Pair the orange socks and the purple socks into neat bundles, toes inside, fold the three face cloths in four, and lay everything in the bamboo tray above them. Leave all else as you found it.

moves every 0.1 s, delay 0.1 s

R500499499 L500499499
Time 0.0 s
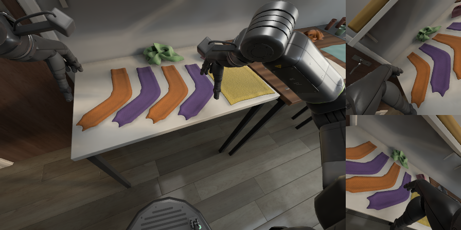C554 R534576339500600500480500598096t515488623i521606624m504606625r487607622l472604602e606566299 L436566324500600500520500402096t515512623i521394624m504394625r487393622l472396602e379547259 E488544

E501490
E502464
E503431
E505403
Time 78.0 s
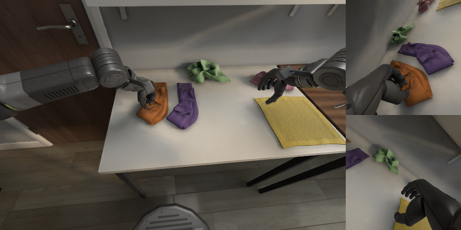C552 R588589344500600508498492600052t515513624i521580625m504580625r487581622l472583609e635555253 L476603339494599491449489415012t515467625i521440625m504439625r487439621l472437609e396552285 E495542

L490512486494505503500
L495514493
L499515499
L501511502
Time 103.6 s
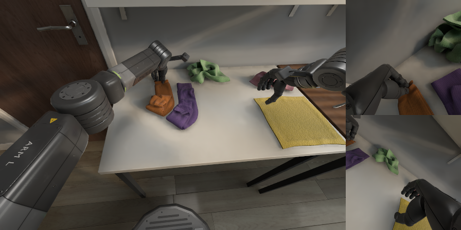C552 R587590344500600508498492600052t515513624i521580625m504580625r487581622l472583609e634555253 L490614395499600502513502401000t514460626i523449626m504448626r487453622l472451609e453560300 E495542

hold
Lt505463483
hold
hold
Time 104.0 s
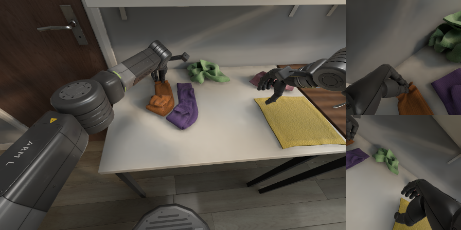C552 R587590344500600508498492600052t515513624i521580625m504580625r487581622l472583609e634555253 L489614395499600502513502401000t514459626i521450626m506448627r487453622l472451609e453560300 E495542

hold
L500497496502500500500
L500491493505501500500
L499486490507501501500
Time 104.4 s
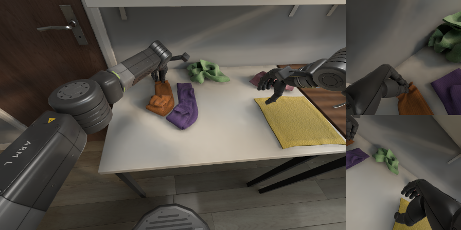C552 R587590344500600508498492600052t515513624i521580625m504580625r487581622l472583609e634555253 L490613394499600504513504401000t514459626i521450626m506447627r487453622l472451609e449560300 E495542

L499482488507501501500
L500481487507501501500
L500482486508501500500
L499483485508501500500
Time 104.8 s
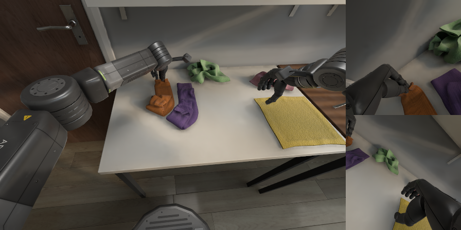C552 R587590344500600508498492600052t515513624i521580625m504580625r487581622l472583609e634555253 L490606390498599515511515402000t514459626i521450626m506447627r487453622l472451609e438557301 E495542

L499483484508502500500
L499483482508502501500
L499483479508503501500e477492496
L498483477509504500500e476491495
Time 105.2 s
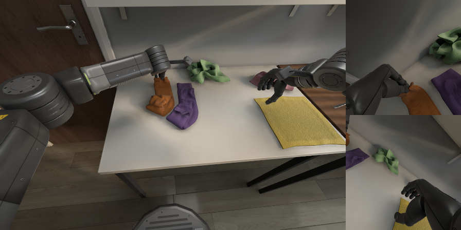C552 R587590344500600508498492600052t515513624i521580625m504580625r487581622l472583609e634555253 L490600383498597526509526404000t514459626i521450625m506447627r487453622l472451609e428555299 E495542

L498483475509504500500
L498484474508505500500
L498487472508505501500
L498490472508506501500
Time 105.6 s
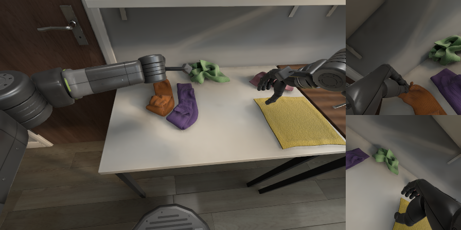C552 R587590344500600508498492600052t515513624i521580625m504580625r487581622l472583609e635555253 L489594374499593537503537407000t514459626i521451625m506447627r487453622l472451609e419553297 E495542

L498493472509506500500
L497497473508506500500e479502492
L496501473508507499500e479504491
L495503473509508499500e478507489
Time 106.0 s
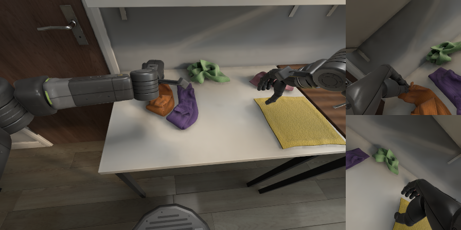C552 R587590344500600508498492600052t515513624i521580625m504580625r487581622l472583609e635555253 L489592364503588548495548413000t514459626i521452625m506447627r487453622l472451609e410554293 E495542

L494506473509508499500e477511488
L493508473508508499500e477512487
L493510474508508499500e478514486
L493509476508508498500e480514485
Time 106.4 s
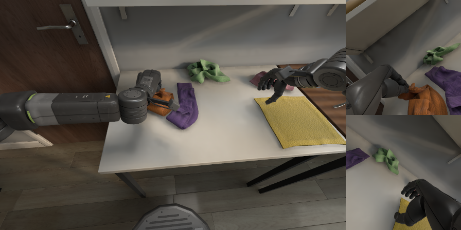C552 R588590344500600508498492600052t515513624i521580625m504580625r487581622l472583609e635555253 L487595354510581557486558420000t514459626i521452625m506447627r487453622l472451609e401558288 E495542

L493510477507507498500
L494511479507506498500
L494511482506505499500
L494512484506505499500
